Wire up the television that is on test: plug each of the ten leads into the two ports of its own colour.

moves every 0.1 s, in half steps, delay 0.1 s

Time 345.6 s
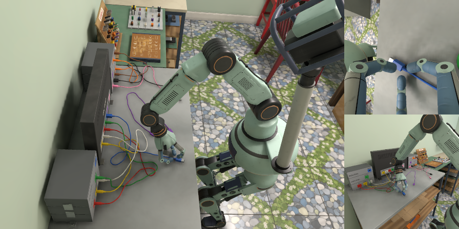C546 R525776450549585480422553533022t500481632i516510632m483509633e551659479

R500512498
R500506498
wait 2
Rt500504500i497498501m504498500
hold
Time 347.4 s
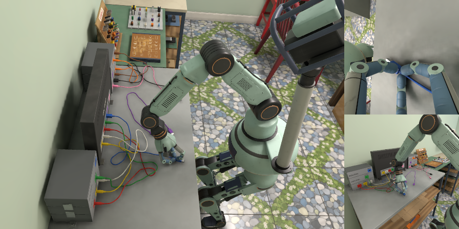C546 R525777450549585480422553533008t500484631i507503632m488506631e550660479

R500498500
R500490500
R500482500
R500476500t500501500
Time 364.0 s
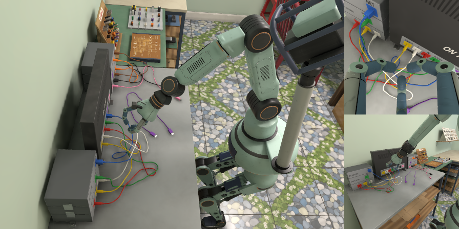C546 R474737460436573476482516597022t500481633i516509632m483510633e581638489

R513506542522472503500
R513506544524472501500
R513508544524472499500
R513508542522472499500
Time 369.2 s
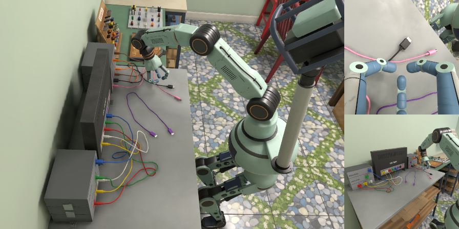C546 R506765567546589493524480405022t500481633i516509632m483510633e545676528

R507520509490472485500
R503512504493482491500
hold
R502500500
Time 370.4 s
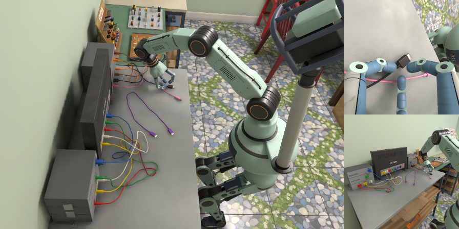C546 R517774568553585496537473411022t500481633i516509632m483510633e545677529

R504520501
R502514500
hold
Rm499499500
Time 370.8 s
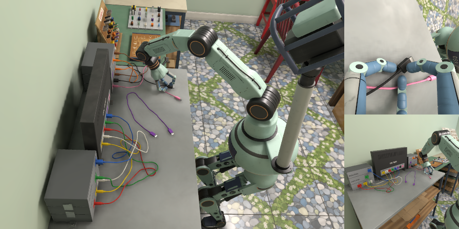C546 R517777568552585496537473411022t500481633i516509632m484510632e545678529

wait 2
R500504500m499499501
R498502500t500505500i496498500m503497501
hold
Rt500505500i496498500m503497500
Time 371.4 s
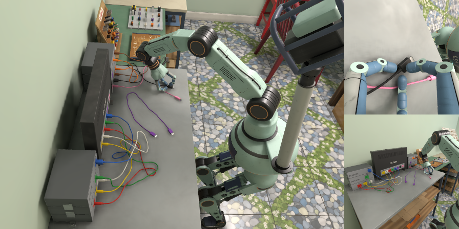C546 R517777568552585496537473411017t500484633i514508632m486509633e545678529

Rt500504500i496498500m504496500
Rt500504500i496498500m504496500
Rt500504500i496498500
Rt500504500i496497500m500499500
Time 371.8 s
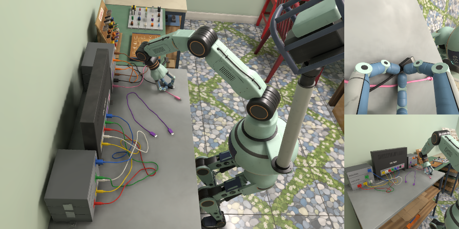C546 R517777568553585496537473411008t500488633i510506633m490507633e545678529

Rt500501499i498499499m502497498
Rt500504497i495497497m505496496
hold
Rm505496497
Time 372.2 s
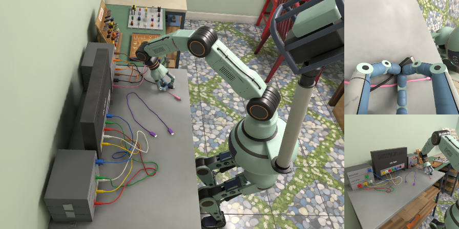C546 R517777568553585496537473411004t500489633i507504631m491506632e544678529

hold
R500500500t500502498i500500501m503497498
R500494500
R500486500
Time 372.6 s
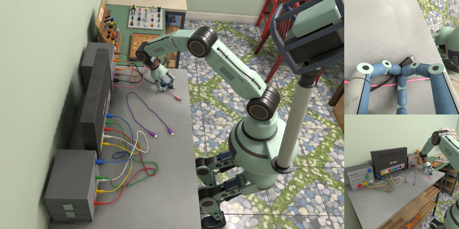C546 R517776568553585496537473411002t500490632i506504631m492506632e545678529

R500480500m503497498
R500474500
R500468500t500502499
R500462500
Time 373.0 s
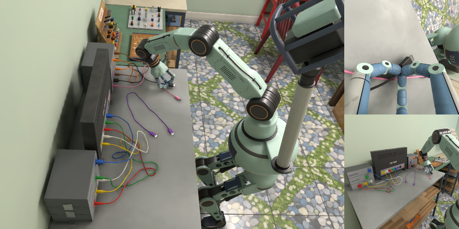C546 R517771568553585496537473411002t500490632i506504631m492506633e546675528

R500460500
R500460500
R500476502
hold
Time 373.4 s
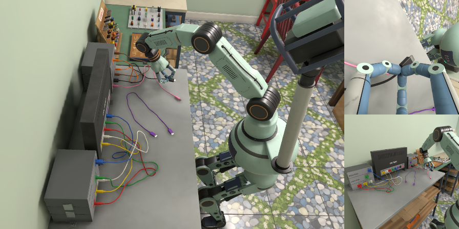C546 R517763568553585496537473411002t500490632i506504631m492506633e548672527

R500500500
hold
R500498498502502500500t500503498i499499499
R498492498514508502500t500504498i498499499m505496497
R495484495524516505500
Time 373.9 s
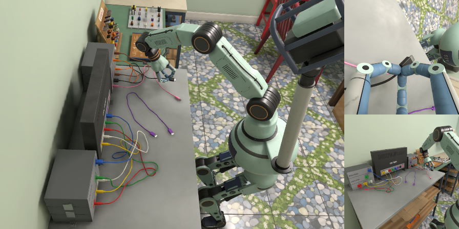C546 R517763568552585499535477409002t500490632i506503631m492506633e548670526

R493480491527520509500i498499499
R491484489529522512500t500505497i497498498m506495495
R490486487529522512500t500506496i496497497m508495494
R488486484527520511500i495497497m508494494
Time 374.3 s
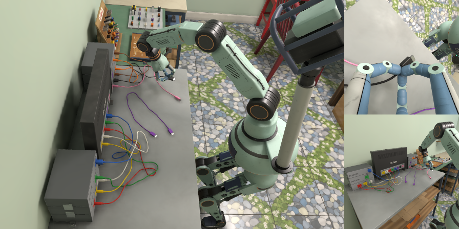C546 R515759567547588508522497403001t500490633i506503630m492506633e552664521

R486488482527522513500
R486490482524522515500t500506496
R486490480524520517500
R486490480524520517500
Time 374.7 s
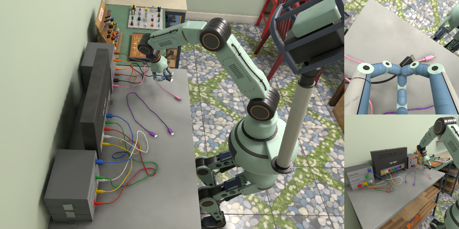C546 R512757563539590518505518402001t500490633i505503630m492506633e555658515

R484492480522522519500
R482494480520522521500
R483492478517522522500
R484492480517522522500
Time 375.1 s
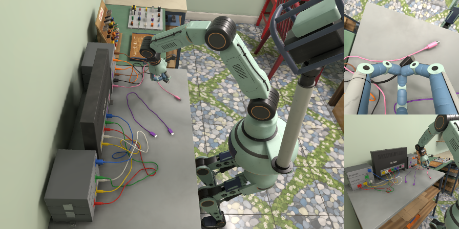C546 R508755559529591528485533407001t500490633i505503630m492506633e558654510

R483494478517524522500
R483494478515524524500
R481494477513522526500
R483494478511522526500
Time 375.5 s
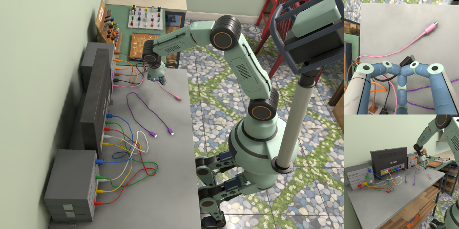C546 R504754554518592535462539416001t500490633i505503630m492506633e562650505

R483496478509522525500
R481496477509522527500
R481496477506524529500
R483496478504524529500
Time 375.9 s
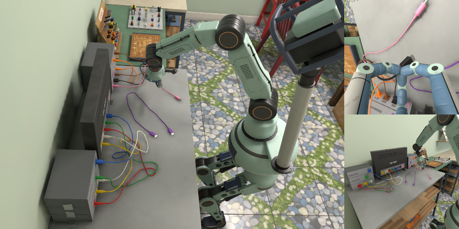C546 R500753549506592540441535427001t500490633i505503630m492506633e565647502

R483496478502522529500
R481496475500522528500
R481496477498522528500
R482496480498522528500
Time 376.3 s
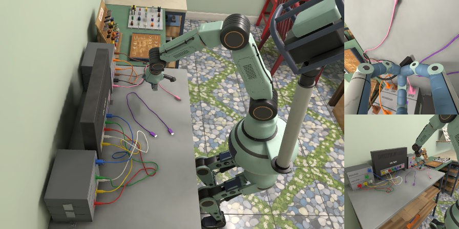C546 R495752544493591541423521440001t500490633i505503630m492506633e568645500

R483498478496524528500
R481498477494524528500
R481498477492522527500
R481498477491522527500
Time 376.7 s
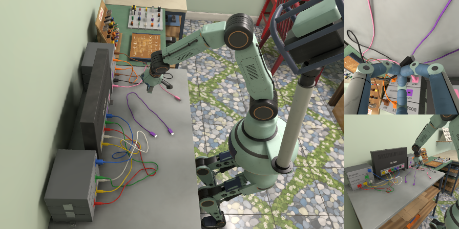C546 R491752539481589541411502455001t500490633i505503630m492506633e570644498

R481498477491522527500
R481498477489522527500
R481498477487522527500
R480500479487522525500
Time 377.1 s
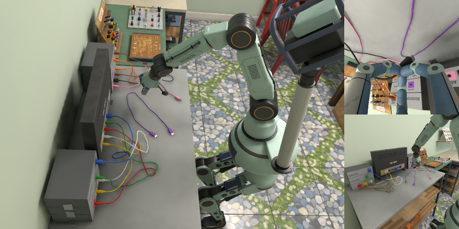C546 R486751534470588538406480472001t500490633i505503630m492506633e572643497

R480500479485522524500
R480500479483522524500
R481500477481522524500
R481500477481520524500
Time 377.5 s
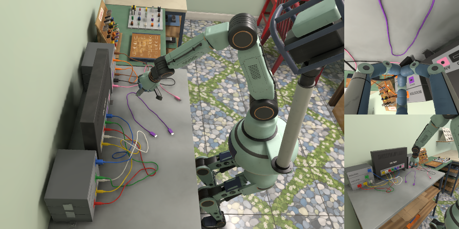C546 R481751529459585533409458494001t500490633i505503631m492506633e572643496

R480500479481520522500
R480502481479520520500
R480502481477520519500
R478502481475522519500
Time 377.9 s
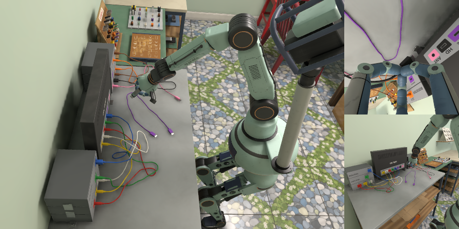C546 R477751525451583528416446513001t500490633i505503631m492506633e572643496

R478504481475520519500
R478504481475520519500
R478504481474520517500
R478506481474518515500t500507496i494497496m509494493
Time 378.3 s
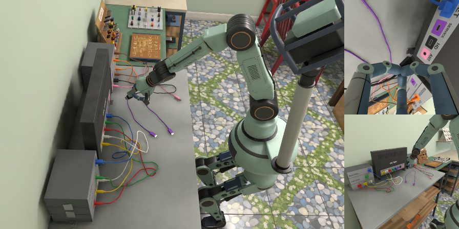C546 R472752520443580521429440536001t500490633i505503631m492506633e570644496

R478508483474518515500i495497497
R478508485472520515500
R476510485472520513500
R476512485472518513500
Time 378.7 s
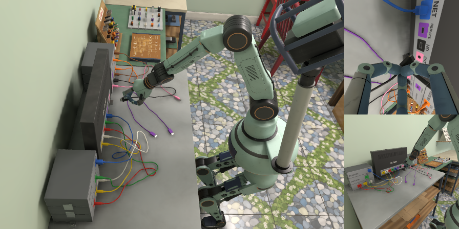C546 R466754516437577512444444561001t500491633i505503631m492506634e567646497

R475514487470518510500
R473516491469518508500
R471522492469516506500
R470524494471516506500
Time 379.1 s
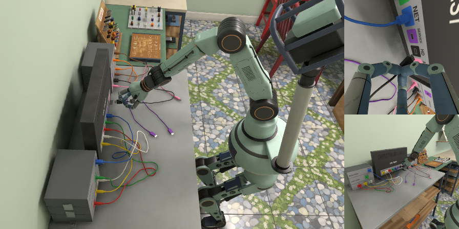C546 R460757513433574505456455577001t500491633i505503631m492506634e561650499

R482516496481510504500
hold
hold
hold
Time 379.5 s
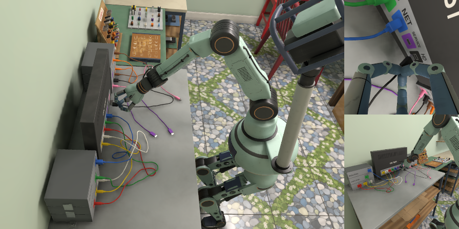C546 R457760512432573501461463584001t500491633i505503631m492506634e559652500

R493500505504504502500
R489500507510508503500
R489500507512508502500
R493502507510506499500
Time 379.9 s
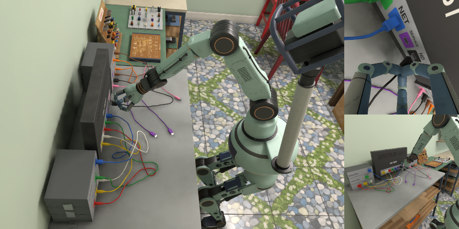C546 R455760513431572507465458584001t500491633i505503631m492506634e558652498

R495506507
R493506505
R493506505
R493504505500500502500t500507495i494497496
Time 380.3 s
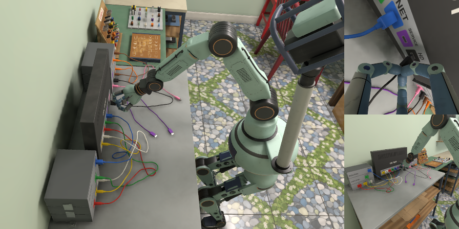C546 R455761514432572510466456583001t500491633i505503631m492506634e556654498

R492498503499500504500t500508494i493496495m510493491
R490494499499500506500t500509494m512492491
R486490496501498508500i492496494m512492490
R486488496501498508500
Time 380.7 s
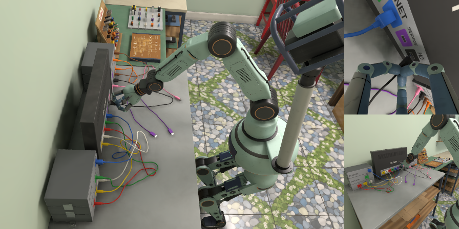C546 R454761514430570509467456583001t500490633i505503630m492505633e556654499

R486490498i492496494
hold
hold
R496498501
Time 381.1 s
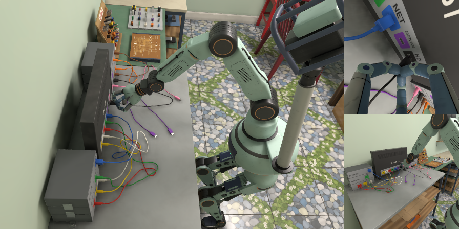C546 R454759514428569509467455583001t500490633i505502630m491505633e557653498

R504498501
R516500500500500502500
R524500501t500508494i494496495m511493491
R518498500t500507495i495497497m509494493
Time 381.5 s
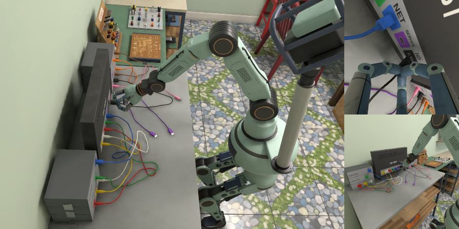C546 R457759514427568509468454583001t500491633i505503630m492505634e558652498

hold
hold
Ri495497496
hold
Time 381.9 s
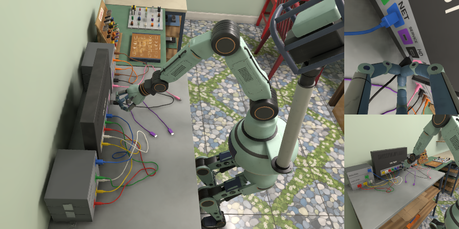C546 R458759514427568509468454583001t500491633i505503631m492505634e559651498

R493504495
R485506492t500508495i494497496m510494492
R484506496
R492506501t500508494i494496495
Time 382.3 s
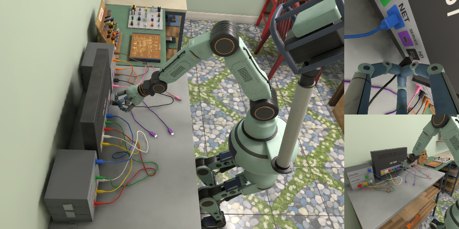C546 R456760513427568509468454583001t500491633i505503631m492505634e557653498

R495506505t500508494m511493491
R493506505
R493506505
R495504505
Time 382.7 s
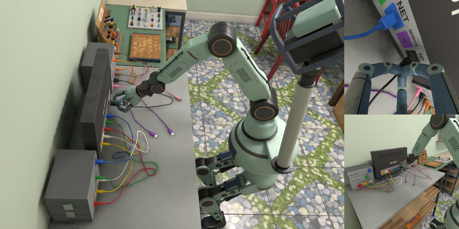C546 R454761514427568509468455583000t500491634i505503631m492506634e556654499

R494498503502500502500t500509494i492495495m512492491
R492496499t500510493i492495494m513492490
R488490497503498504500
R488488497505498505500
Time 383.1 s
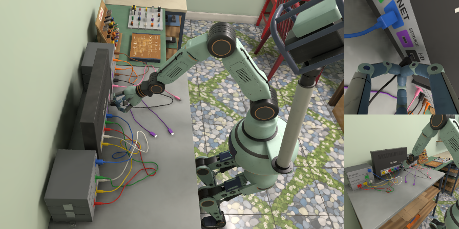C546 R454761514427567510468453582000t500490634i505503631m492505634e556654498

R488490497503498504500
hold
hold
hold
